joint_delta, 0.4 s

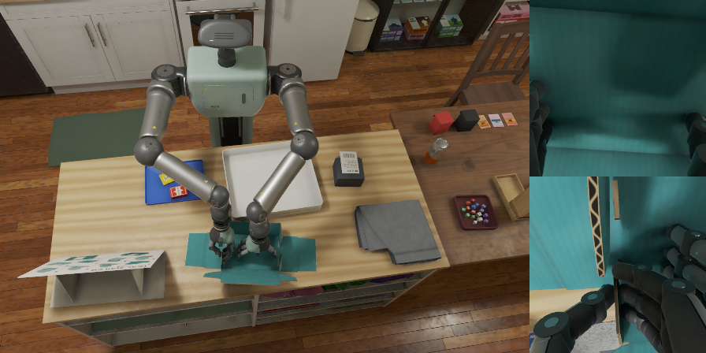R joints 97 11 -108 78 -67 -11 72, 665 -39 51, 38 -2 -92, 8 100 1, 0, tips 0 -9 144, 23 4 145, 0 6 147, -23 7 147. L joints 100 9 -123 64 -61 19 53, 663 96 18, 9 -3 -100, 10 99 -2, 126, tips 0 76 145, 23 -75 146, 0 -74 146, -23 -74 147. Torso joints 683. Base. Camera 1189 30 1584, -49 7 -87, 6 100 4

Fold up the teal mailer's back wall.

R485501496509503491509500t500515492i500497499m500491496r500490496 L482497491497511483502492t500475507i500547507m500500500r500501500 T498 B500500500
